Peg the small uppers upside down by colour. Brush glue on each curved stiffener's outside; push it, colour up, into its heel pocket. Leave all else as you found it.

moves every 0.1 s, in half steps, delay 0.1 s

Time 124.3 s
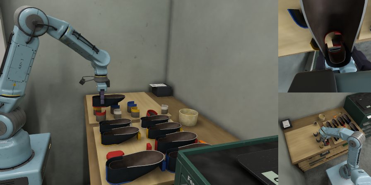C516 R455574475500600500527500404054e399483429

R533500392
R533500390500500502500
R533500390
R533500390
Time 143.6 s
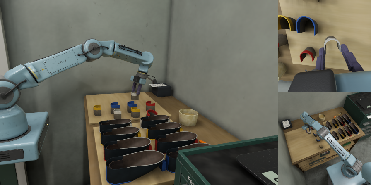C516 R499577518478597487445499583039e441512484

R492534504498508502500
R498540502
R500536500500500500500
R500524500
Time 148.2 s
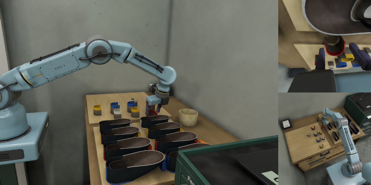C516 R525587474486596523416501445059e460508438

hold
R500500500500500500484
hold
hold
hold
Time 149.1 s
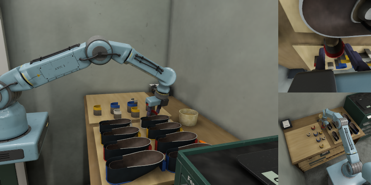C516 R525587474486596523417501445047e460508438

R500500500500500500495
hold
hold
R500486500
R500470500
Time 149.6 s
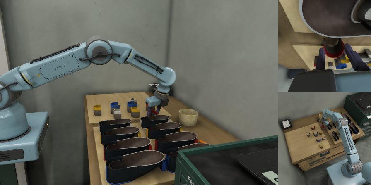C516 R525587474486596523417501445047e460508438

R500448500
R498436502
R486432511500494500500
R471442525498484498500
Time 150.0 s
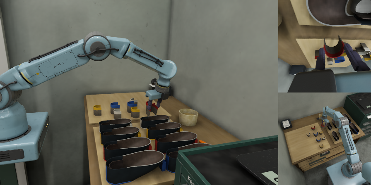C516 R525575474486596523417501445047e457501439

R446462544498468494500e467450513
R425482561496452490500e461446520
R415494570495440488500
R411498576495430486500
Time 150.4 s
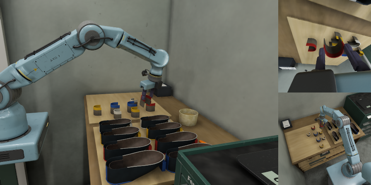C516 R514568483486597518431503427047e451493441

R407500576495426486500
R409498576493426486500
R409498578493426486500
R411502576495428486500
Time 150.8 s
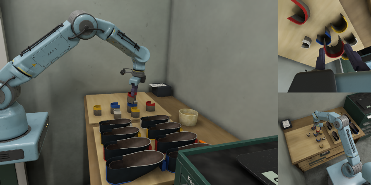C516 R494568500490599507480505402047e441483450

R419510568495440488500
R429518561498452490500
R442532551498468494500
R458540538498484496500
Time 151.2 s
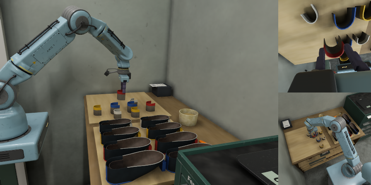C516 R476570516498600501527501404047e433479458

R473536523
R485528513
R494532506e514516505
R498542502e518522505
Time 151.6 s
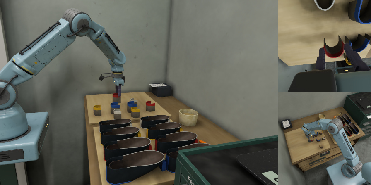C516 R469578522500600500534500406047e434483464

R500536498e512518505
R500522500e506510506
R500510500500498500500
R500504500
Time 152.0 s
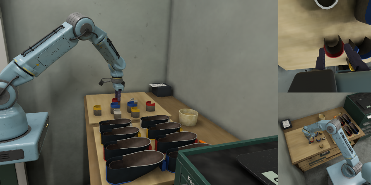C516 R469585522499600500534500406047e435485465

hold
hold
R500500500500500500513
hold
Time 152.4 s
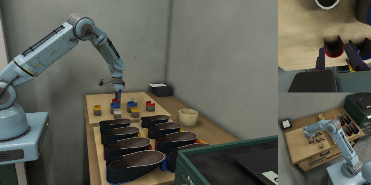C516 R469585522500600500534500406047e435485465

R500498502
R500496504
hold
hold
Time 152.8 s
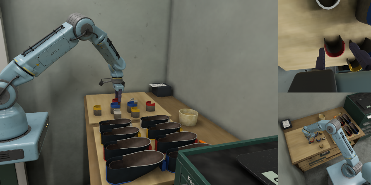C516 R469585522500600500534500406060e435485466

hold
R498488504
R496474506
R498464504
R502464498500500500472
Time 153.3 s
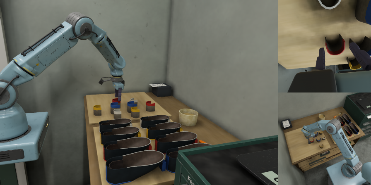C516 R468582523500600500534500406060e434484465

R509478484500490498500
R521494465500478492500
R537506438499462486500
R552506416497446482500
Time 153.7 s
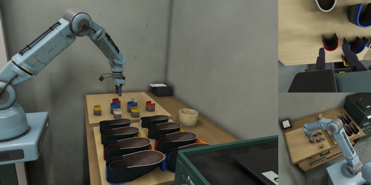C516 R471577519503600500542499409036e433481462

R562504399493438480500
R565504393489434478500
R567504393483434477500
R570506395477436477500
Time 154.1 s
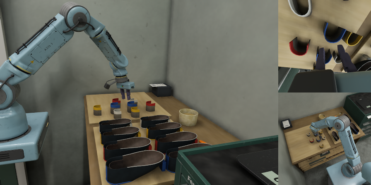C516 R485579496520598499580483442032e435476447

R576504399471438481500e512500461
R580504402465442483500e519508467
R586504404461444488500
R588502408458446490500
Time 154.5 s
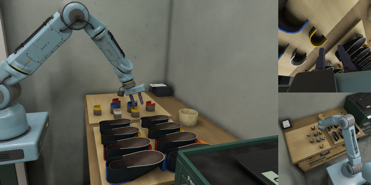C516 R502580473536593490592463490032e438477439

R590504408456448494500
R592504410452450498500
R594502412450454502500
R592502416448456504500
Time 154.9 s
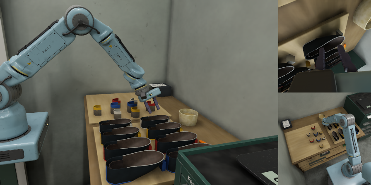C516 R522580453546585475586466539032e446484437

R595502418448462508500
R597502420450468512500
R599504420460482510500
R595504422472496505500
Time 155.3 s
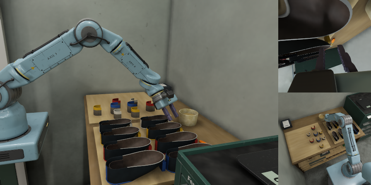C516 R541581437549577459573489567032e453494436

R583502432484508503500
R570502445494516500500
R558502455498518498500
R547504466498516496500
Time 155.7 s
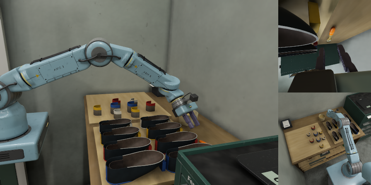C516 R559581421545572447576501565032e462512433

R531502477498510498500
R514500489500504498500
hold
hold
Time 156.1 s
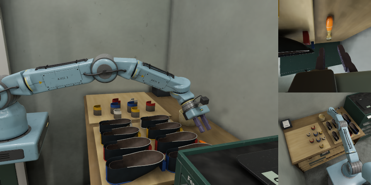C516 R566582415541571443581500559032e466524433

hold
hold
R500510502
R502522502
R504536502500498500500
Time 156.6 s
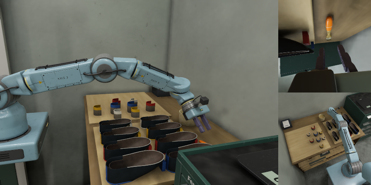C516 R566583415542571443581500559032e466525433

R504544504
R504542504500498500500
R502538502
R502530500500498500500
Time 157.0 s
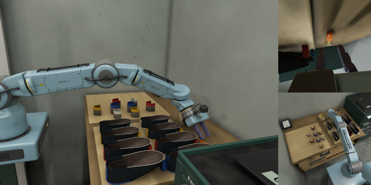C516 R567592416542571444580500560032e468532433

R500522502
R500514500
R500510500
hold
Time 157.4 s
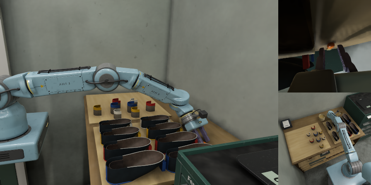C516 R567596416543571444580500560032e468534434

hold
R500500500500500500496
R500500500
R500500500500500500493
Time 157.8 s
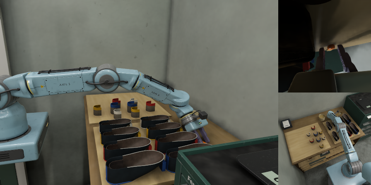C516 R567597416543571444580500560028e468534434

hold
R500500500500500500497
hold
hold
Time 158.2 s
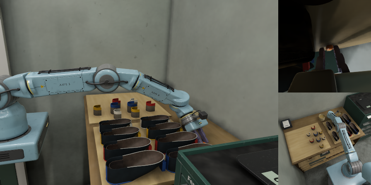C516 R567597416543571444580500560021e468534434

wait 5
R500502500
R500502500500500500479
R500502500
hold
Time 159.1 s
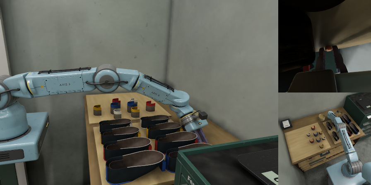C516 R567597416543571444580500560017e468535434

hold
hold
hold
hold
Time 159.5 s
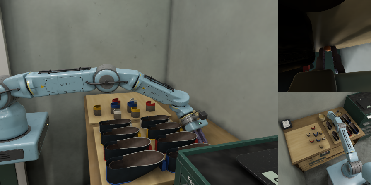C516 R567597416543571444580500560016e468535434

hold
R498490500
R498478500
R500462500498498498500
R502450506496494496500e492458496
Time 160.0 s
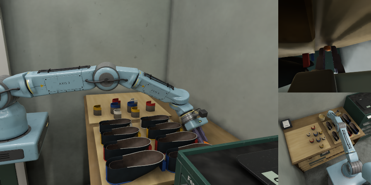C516 R566594416543571444580500561016e468533434

R513440523489486486500e488452509
R524440539485476475500
R532446555488474464500
R535452559498476456500
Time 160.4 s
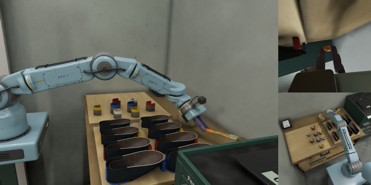C516 R571580424562557446569492572016e465520438

R528464555516488455500
R518472543538500458500
R511478534552508460500e494478494
R505482528560514463500
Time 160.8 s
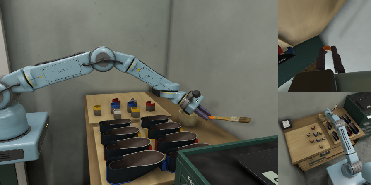C516 R576574434580544459559455567016e462515442

R501484526567516469500
R499482526569516471500
R499484524571518473500
R499486524571518477500
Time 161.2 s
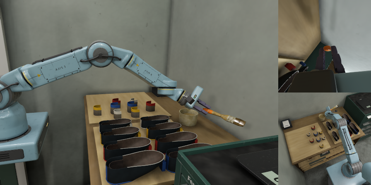C516 R576571439585544470552421533016e461511439

R497484526573518479500e495480468
R495482526575516481500e498482460
R493482524577518485500e496482456
R491482526578518489500
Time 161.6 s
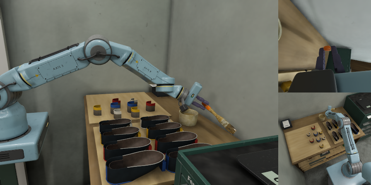C516 R574566445588544485539413471016e460506431

R491484526580518491500
R489484524580518493500
R489482524580518497500
R489482526580516501500
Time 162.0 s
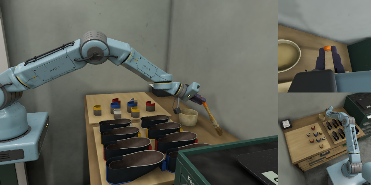C516 R572562451590544499527444421016e460504420

R489486524576516503500
R483492521566516505500
R477498515554512508500
R464508506536508510500
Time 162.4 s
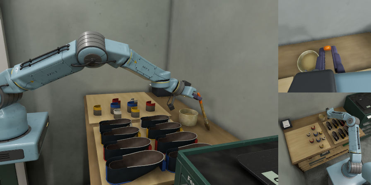C516 R569560455589544511518487403016e460506411

R454518498517504513500
R448522494505502518500
R444526490499500522500
R440528491495500526500
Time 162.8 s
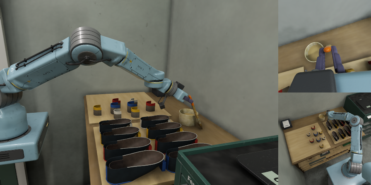C516 R559564455584552513515501401016e457503404

R439530489493500528500
R442532491493500532500e484474503
R445538488495500534500e490484498
R452540492495500532500e496494498
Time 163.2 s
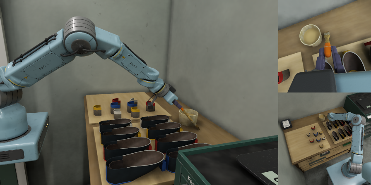C516 R545571452569572511516500401016e452495404

R458538494495500530500
R468530495495500524500
R480516497497500516500
R492498500
